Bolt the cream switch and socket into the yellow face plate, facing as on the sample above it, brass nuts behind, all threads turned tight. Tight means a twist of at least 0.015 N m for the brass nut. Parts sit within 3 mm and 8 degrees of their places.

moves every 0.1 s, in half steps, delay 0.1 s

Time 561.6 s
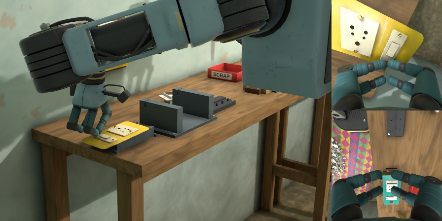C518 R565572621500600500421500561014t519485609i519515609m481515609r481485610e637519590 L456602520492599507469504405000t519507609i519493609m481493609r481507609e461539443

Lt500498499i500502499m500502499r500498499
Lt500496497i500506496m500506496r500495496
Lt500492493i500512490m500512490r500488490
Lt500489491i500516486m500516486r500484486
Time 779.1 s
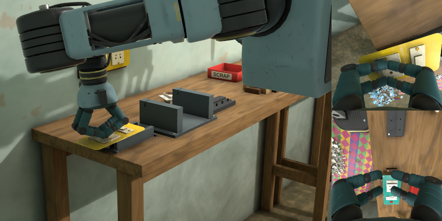C518 R565572621500600500421500561014t519485609i519515609m481515609r481485610e637518590 L464602514510599496588493547000t519507605i519496605m481495606r481506606e459532444

L504490505499474498500t500513504i500485504m500485503r500514503
L506490504499472498500t500508503m500489503r500511503
Li500495502m500495502r500505502
Lt500499501i500499501m500500501r500500501
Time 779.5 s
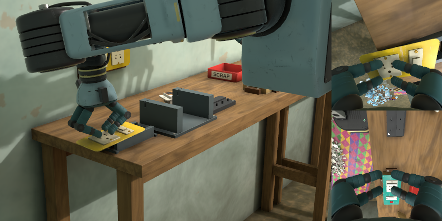C518 R565572621500600500421500561014t519485609i519515609m481515609r481485610e637518590 L464600514511599497582492557020t519518609i519482609m481482609r481518608e459532444

L503500501t500498500i500501500
Lt500498500i500502500m500502500r500498500
Lt500498500r500498500
L503500501498496501500i500502500m500502500
L505500507497464499500t500499500
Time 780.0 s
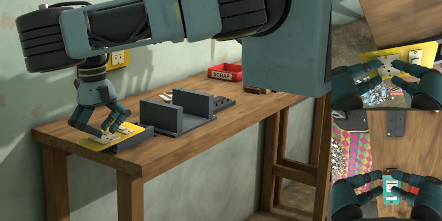C518 R565572621500600500421500561014t519485609i519515609m481515609r481485610e637518590 L464600514512599497581492559016t519516609i519484609m481484609r481516609e459532444

L506500515497420497500t500499500r500499500
L509500520495384493500i500501500
L510500522494364492500r500499500
L508500523494358492500t500499500i500501500m500501500r500499500
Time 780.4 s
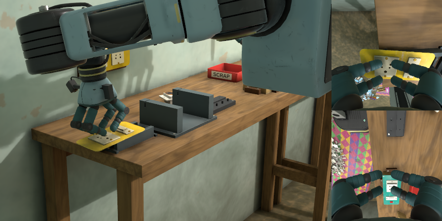C518 R565572621500600500421500561014t519485609i519515609m481515609r481485610e637518590 L465600517515599501540493592014t519515609i519485609m481485609r481515609e459533444

L504500524492354492500
L500500524492354492500
L495500524494354492500e500502474
L492500521494354492500
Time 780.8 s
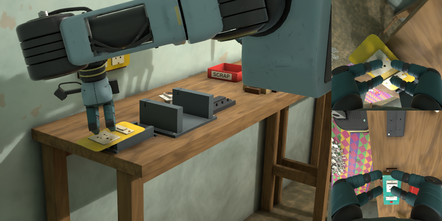C518 R565572621500600500421500561014t519485609i519515609m481515609r481485610e637518590 L465600520515599508470496595013t519514609i519485609m481486609r481515609e460535443

L488500518494354492500
L485502515494354492500
L482502510494354492500
L481502506494354492500
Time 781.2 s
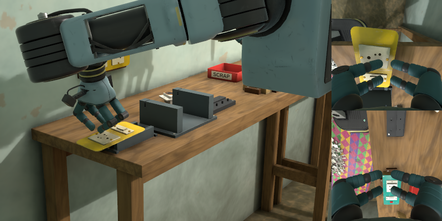C518 R565572621500600500421500561014t519485609i519515609m481515609r481485610e637518590 L463600523509598515410502544013t519514609i519485609m481486609r481515609e460535442

L479502503494354492500
L480502498494354492500
L482502493494354492500e500502480
L484502489494354492500
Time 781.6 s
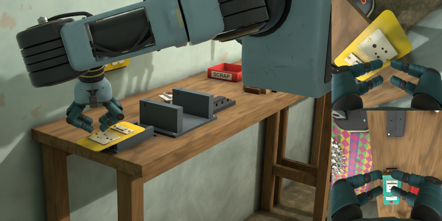C518 R565572621500600500421500561014t519485609i519515609m481515609r481485610e637518590 L459600523501599516406506465013t519514609i519485609m481486609r481515609e460537442

L487502486493356494500
L492508486493380494500
L496512491496414495500
L498512496499450498500
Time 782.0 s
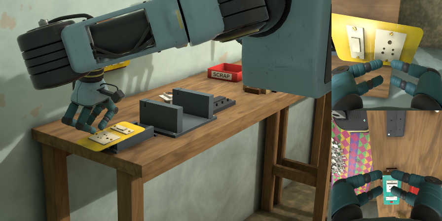C518 R565572621500600500421500561014t519485609i519515609m481515609r481485610e637518590 L456601521494599510455507411013t519514609i519485609m481486609r481515609e461538442

hold
L502504499500490500500
hold
hold
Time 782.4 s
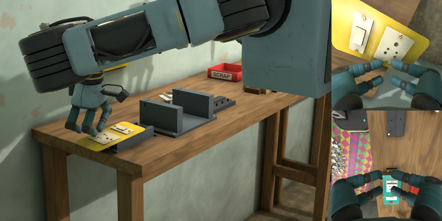C518 R565572621500600500421500561014t519485609i519515609m481515609r481485610e637518590 L456602520494599509469507405013t519514609i519485609m481486609r481515609e461539443

hold
L503502503t500497500i500504500m500504500r500497500
L502502504t500495500i500505500m500505500r500495500
Li500505500m500505500
Lt500495500i500505500m500505500r500495500
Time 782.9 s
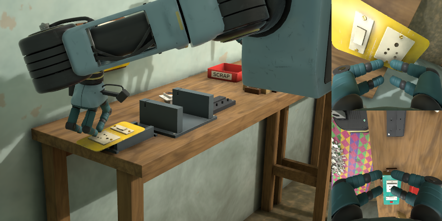C518 R565572621500600500421500561014t519485609i519515609m481515609r481485610e637518590 L456602521494599509470507405006t519511609i519489609m481489609r481512609e461539443

L503502501t500495500i500505500m500505500r500495500
Lt500495500i500505500m500505500
Li500504500m500504500r500495500
Lt500496497i500506495m500506495r500494496
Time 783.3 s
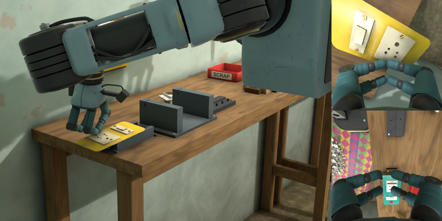C518 R565572621500600500421500561014t519485609i519515609m481515609r481485610e637518590 L456602521494599509470507405000t519506609i519493609m481494609r481507609e461539443

Lt500492493i500512489m500512489r500488490
Lt500491491i500514486m500514486r500487487
Lt500493494i500511491m500510492r500491492
Lt500494496i500509494m500507495r500493495
hold
L503502503
L504502505
hold
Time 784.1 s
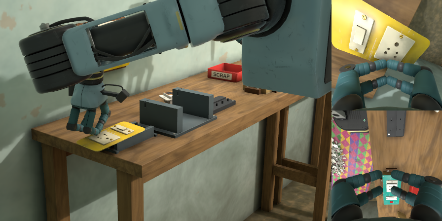C518 R565572621500600500421500561014t519485609i519515609m481515609r481485610e637518590 L456602521494599509470507405000t519506609i519494609m481495608r481506608e461539443

Lt500493495i500510492m500509493r500491494
Lt500492493i500512490m500511491r500490492
Lt500491492i500514488m500512489r500488490
Lt500490491i500515486m500514488r500487488
Lt500489490i500516485m500515486r500485487
Lt500488490i500517484r500485486
L506502504500504500500m500515486
L508502509501528502500
